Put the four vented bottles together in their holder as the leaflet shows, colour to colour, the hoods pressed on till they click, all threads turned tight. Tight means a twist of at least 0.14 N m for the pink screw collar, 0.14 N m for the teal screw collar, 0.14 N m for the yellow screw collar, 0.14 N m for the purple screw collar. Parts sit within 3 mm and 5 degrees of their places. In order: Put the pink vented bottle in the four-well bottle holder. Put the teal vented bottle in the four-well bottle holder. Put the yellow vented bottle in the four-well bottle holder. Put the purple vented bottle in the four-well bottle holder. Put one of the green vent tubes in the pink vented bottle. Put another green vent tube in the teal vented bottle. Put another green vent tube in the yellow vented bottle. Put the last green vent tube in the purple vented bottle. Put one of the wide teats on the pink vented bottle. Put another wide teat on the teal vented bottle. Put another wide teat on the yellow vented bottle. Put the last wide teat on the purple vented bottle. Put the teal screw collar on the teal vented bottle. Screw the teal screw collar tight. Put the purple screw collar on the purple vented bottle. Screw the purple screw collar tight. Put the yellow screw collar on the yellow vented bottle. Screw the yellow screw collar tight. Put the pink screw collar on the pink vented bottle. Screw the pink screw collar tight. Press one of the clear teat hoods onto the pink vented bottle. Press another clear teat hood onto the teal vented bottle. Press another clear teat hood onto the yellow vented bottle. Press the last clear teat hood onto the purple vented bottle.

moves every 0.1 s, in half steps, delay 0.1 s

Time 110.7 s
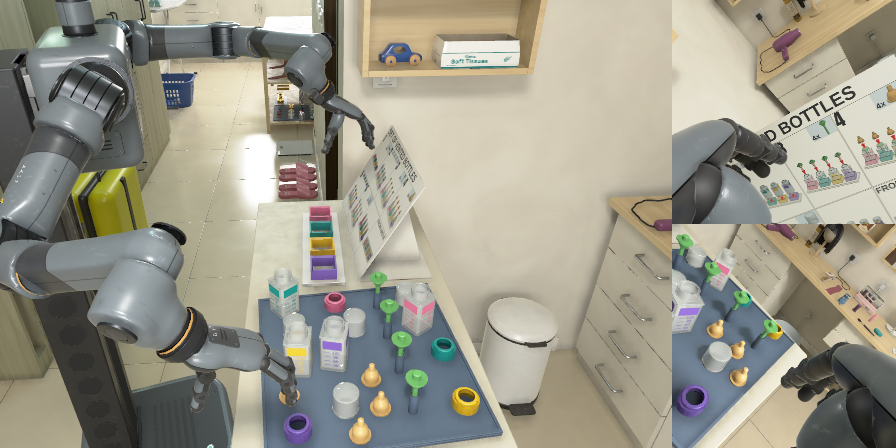C530 R469636372499600500594500534096t517487622i529606624m506607625r482607621e377606411 L508618551500600499406499466096t517513622i529394623m506393625r482393621e426566612

hold
R500506500 L500506500
R500518500e500518500 L500518500e500518500
R500532500e500536500 L500532500e500534500
R500534500e500538500 L500534500e500538500
R500524500e500526500 L501524501e500526500
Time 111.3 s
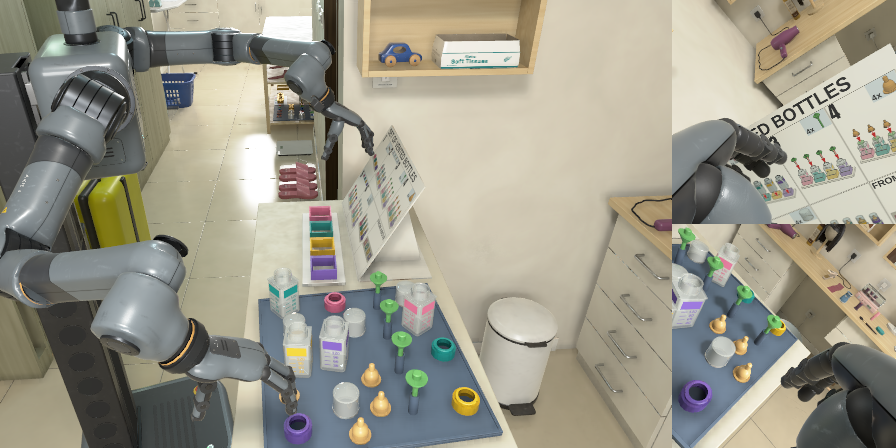C530 R469641372499600500594500534096t517487622i529606624m506607625r482607621e377610411 L508623551500600499406499466096t517513622i529394623m506393625r482393621e426570612

R499510501e500512500
R499502501e500502500 L499502501
hold
hold
hold
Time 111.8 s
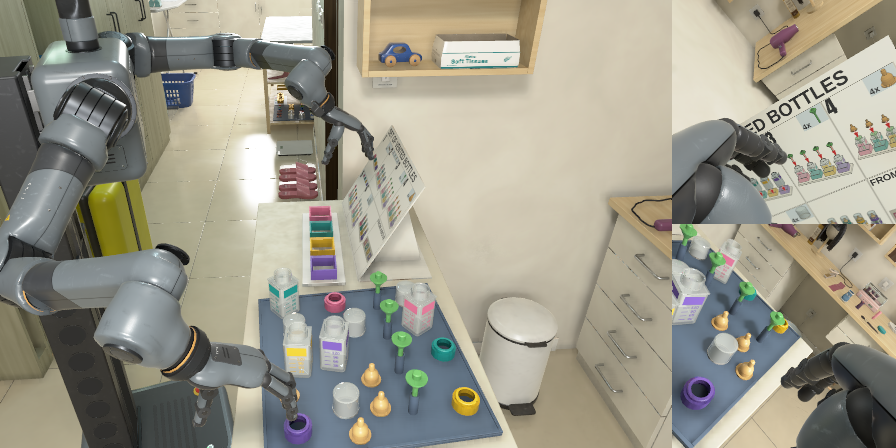C530 R469643373499600500594500534096t517487622i529606624m506607625r482607621e377614411 L508626551500600499406499466096t517513622i529394623m506393625r482393621e426574612

hold
Rr500498500
Rr502475501
Rr505446485
Rr504442459
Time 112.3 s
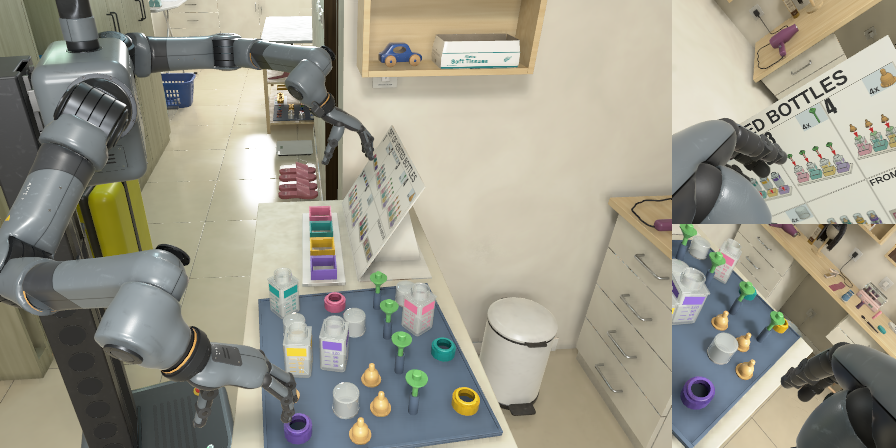C530 R469643372499600500594501534096t517487622i529606624m506607625r484589622e377614411 L508626551500600499406499466096t517513622i529394623m506393625r482393621e426574612

Rr502464447
Rr500488467
hold
Rr500500495
R501500504t500503501i500497501m500497500 L499500504
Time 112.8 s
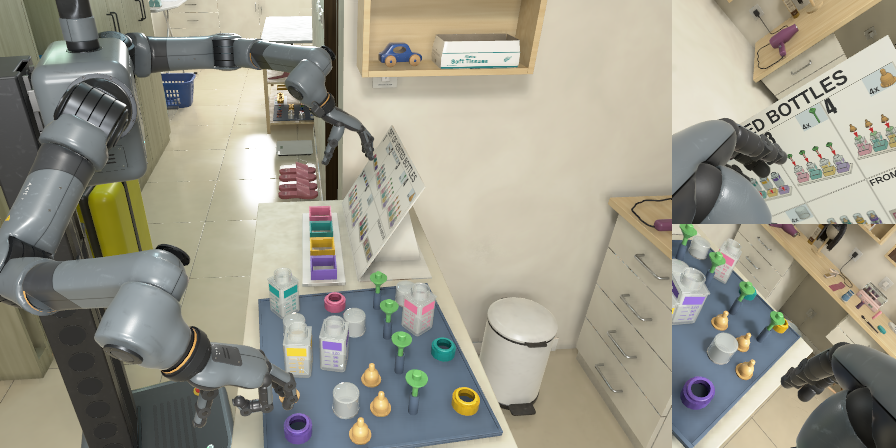C530 R469643372499600500594501534096t517487622i529606624m506607625r487540571e377614411 L508626551500600499406499466096t517513622i529394623m506393625r482393621e426574612

R512502516t500508502i499492501m500491500 L490500518500496500500
R526504533t500512502i499489501m500488500 L478500538500492500500
R541504555t500510501i499488500m500488500 L466500560500486500500
R554504570t500511500i499489500m500488500 L458500577500482500500
R562506582t500509500i499489500m500488500 L452500588499480501500
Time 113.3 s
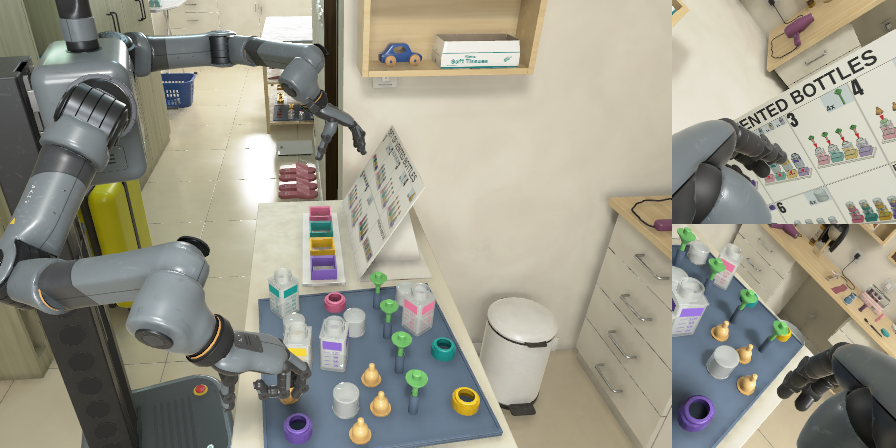C530 R476644381499600501594501534076t517500624i528592625m506593625r487540567e379615412 L502626561500600499409500458096t517513622i529394623m506393625r482393621e422573618

R568508585t500510500i500496500m500495500 L447500592499478501500
R568510585t500503500i500496500m500496500 L447500592501478501500
R566510583t500502500 L449500591501480501500
R568510585t500498500i500501500m500499500 L447500592500478503500e433494551
R566508586500498497500t500506500i500497500m500497500r500500499 L449500594500478500500e428494544
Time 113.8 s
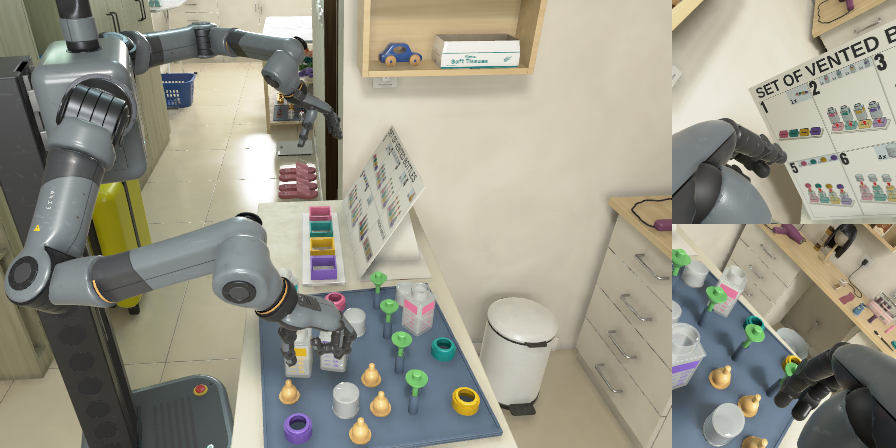C530 R495647405499600500594501534058t517509624i527583625m506583625r487540567e388619413 L488626586500600499420500441096t517513622i529394623m506393625r482393621e405570634

R565508585t500500499i500499500m500499500r500499500 L449500594500478500500
R568508585t500502500i500498500m500497500r500499500 L446498594500478503500
R566510583i500501500m500501500r500500501 L447500592500480503500
R568510585m500501500 L449500594500478500500
R568508585 L447500592500478500500
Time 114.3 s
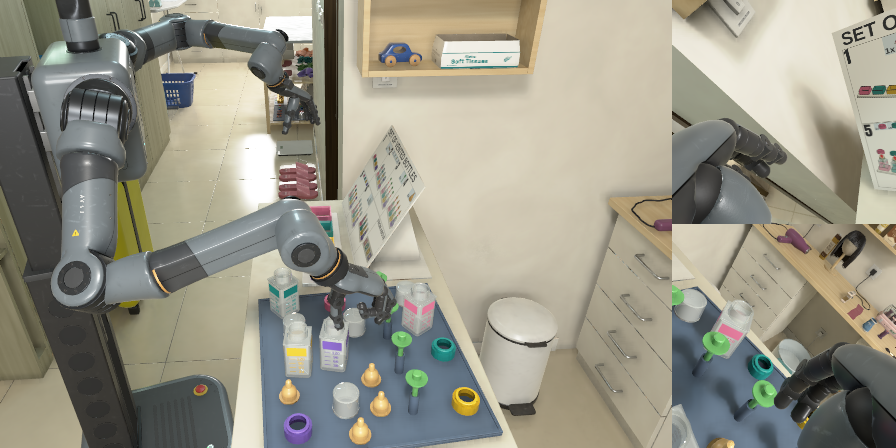C530 R513650428499600500594501535054t517511624i527582625m506582625r487540567e403622416 L473626612500600499434499425096t517513622i529394623m506393625r482393621e384567644

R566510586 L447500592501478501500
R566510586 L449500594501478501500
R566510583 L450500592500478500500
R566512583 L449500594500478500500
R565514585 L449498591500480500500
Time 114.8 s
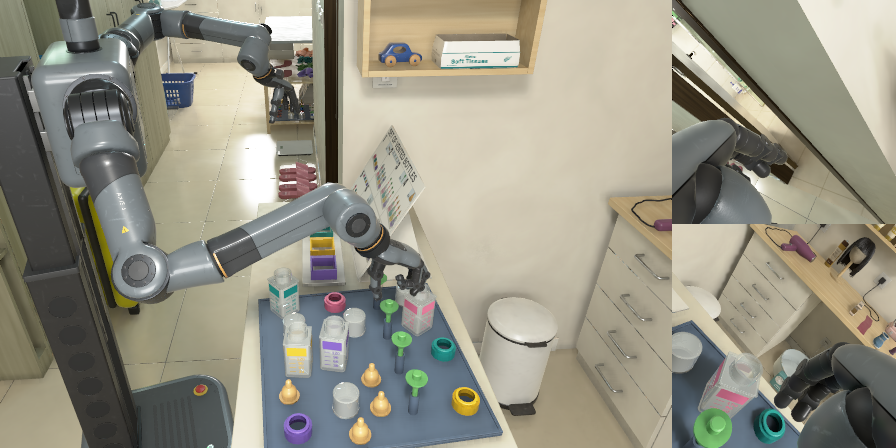C530 R532653452499600500594501535055t517511624i527583625m506583625r487540567e423624424 L459626638501600499451500413096t517513622i529394623m506393625r482393621e364560647

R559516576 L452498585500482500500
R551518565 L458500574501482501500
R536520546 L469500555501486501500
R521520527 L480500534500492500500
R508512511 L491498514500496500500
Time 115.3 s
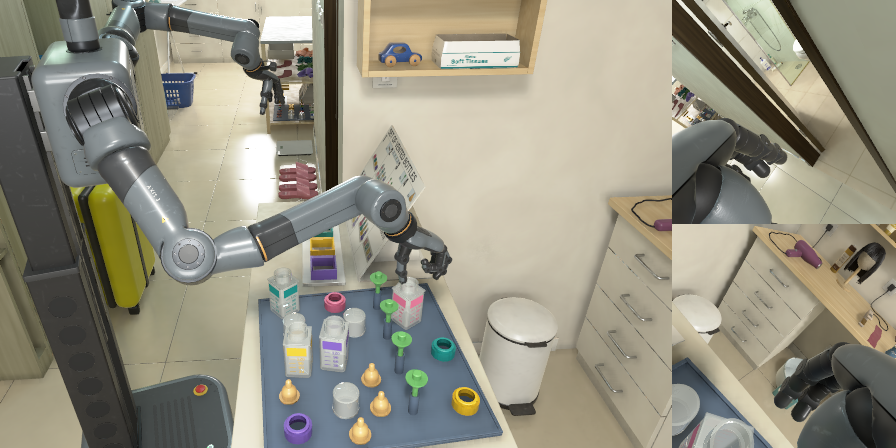C530 R545658470499600499594501535055t517511624i527583625m506583625r487540567e438624436 L448626658501600499465499406096t517513622i529394623m506393625r482393621e352555645

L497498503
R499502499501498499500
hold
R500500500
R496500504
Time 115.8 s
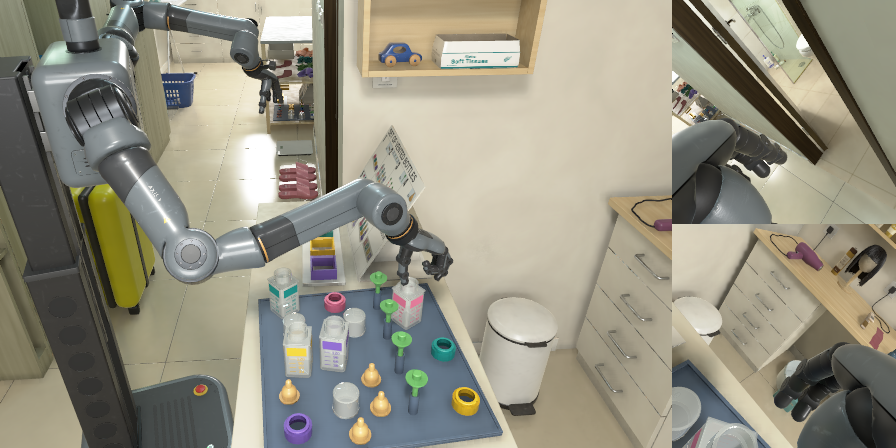C530 R545659470500600500594500535055t517511624i527583625m506583625r487540567e438624437 L447626659501600499466500406096t517513622i529394623m506393625r482393621e351554644

R480504519500498500500
R468508531500494500500
R477506522
hold
hold
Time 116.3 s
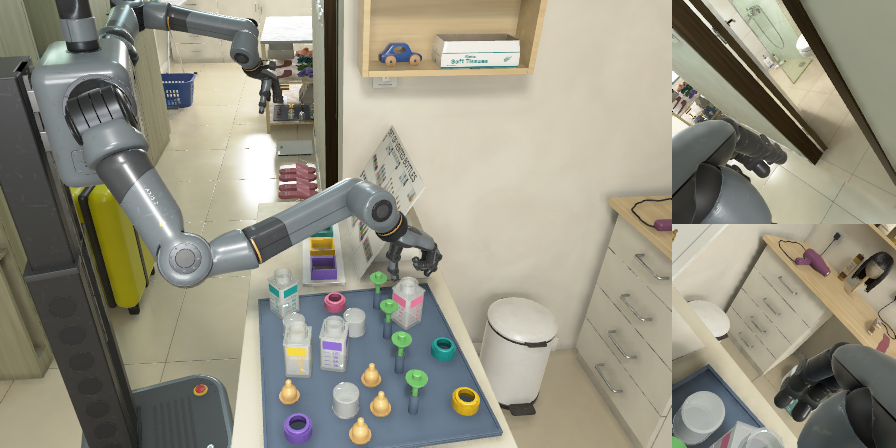C530 R541660475500600500593500538055t517511624i527583625m506583625r487540567e435626437 L447626659501600499466500406096t517513622i529394623m506393625r482393621e351554644

hold
hold
R499512499499500501500t500502500i500497500m500497500
R499524499t500504500i500495500m500495500
R500528500m500495500
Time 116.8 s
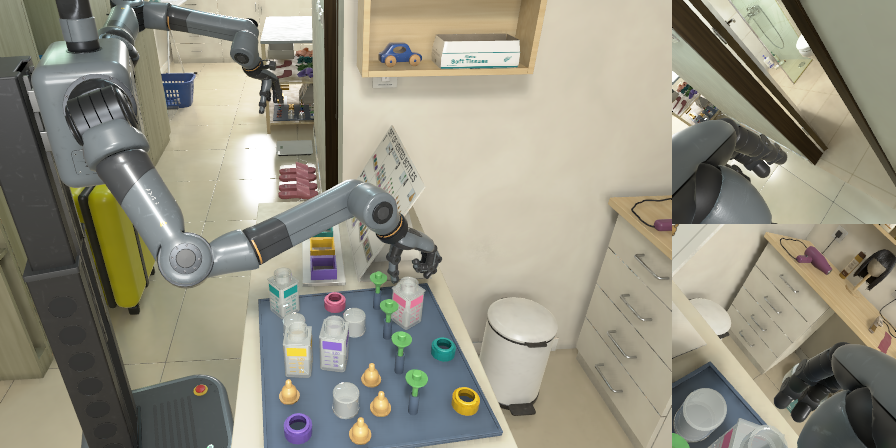C530 R541662475499600499593501538052t517512624i527581625m506581625r487540567e435626437 L447626659501600499466500406096t517513622i529394623m506393625r482393621e351554644

R500524500t500504500i500495500m500495500
R500516500t500504500i500495500m500495500
Rt500504500i499494500m500495500
Rt500504500i499494500m500495500
Rt500505500i499494500m500495500
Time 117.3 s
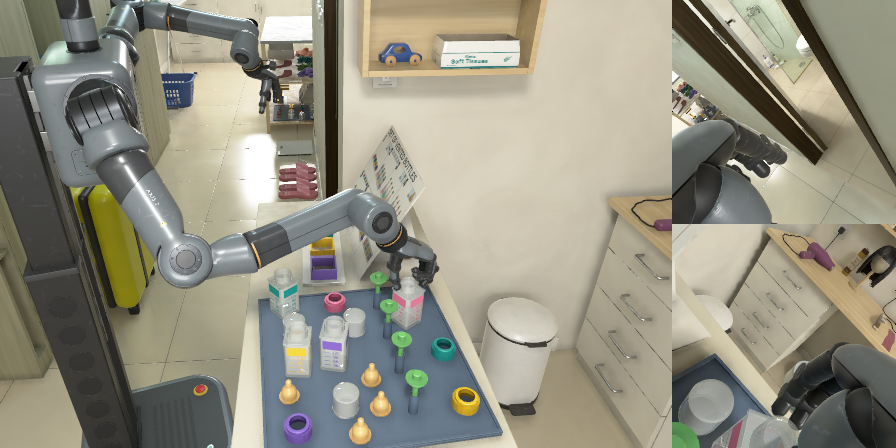C530 R541666475499600499593501538038t517518624i526573625m506573625r487540567e435627438 L447626659501600499466500406096t517513622i529394623m506393625r482393621e351554644

Rt500506500i499494500m500495500
Rt500505499i500497499m500498499
Rt501514497i500494498m500495498r500500497
Rt502523494i499490497m500491496
Rt502525493i499488497m500489496r500500497
Rt502525493i499486497m500488496r500500497
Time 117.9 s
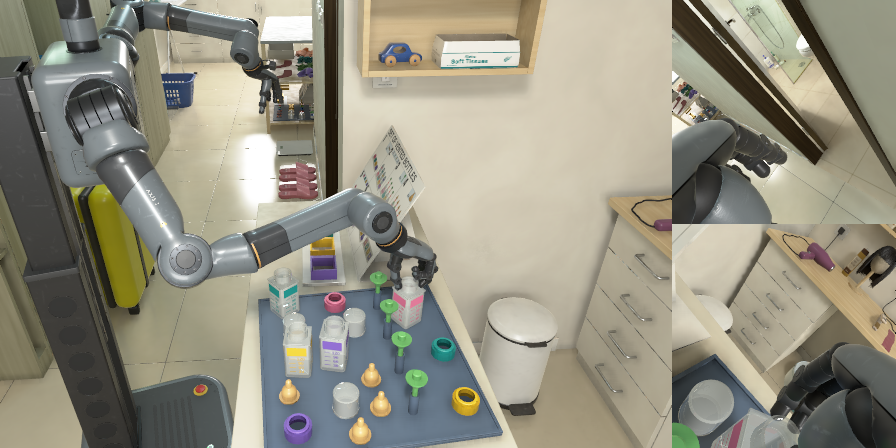C530 R541666475499600499593501538032t517521624i526570625m506570624r487540565e435627438 L447626659501600499466500406096t517513622i529394623m506393625r482393621e351554644

Rr500500497
Rr500500497
R500496500i499486496r500500497
R500482500500496500500
R499462501500494500500r500501497
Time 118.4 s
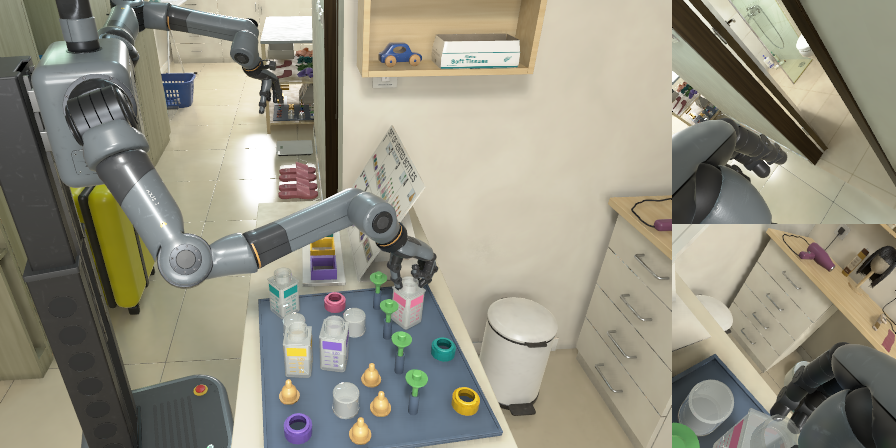C530 R541666475499600499593501538031t517522624i526569625m506570624r487540560e435627438 L447626659501600499466500406096t517513622i529394623m506393625r482393621e351554644

R497438503500490500500
R493418507500486500500
R486408514500482500500r500501499
R478406526500480500500
R467418540499482501500
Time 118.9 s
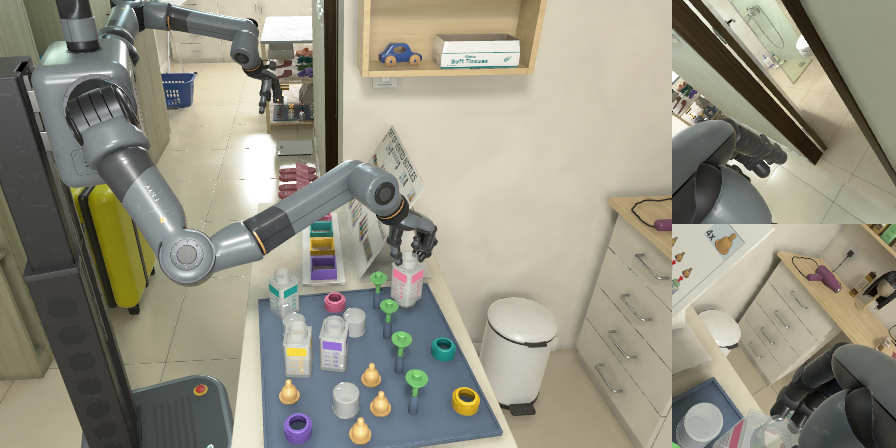C530 R539648477500600499588500548031t517521624i526569625m506570624r487541557e438623435 L447626659501600499466500406096t517513622i529394623m506393625r482393621e351554644

R457430556500482503500
R448456570501482501500
R442476578500480500500
R442498584501480501500
R445510587501482501500
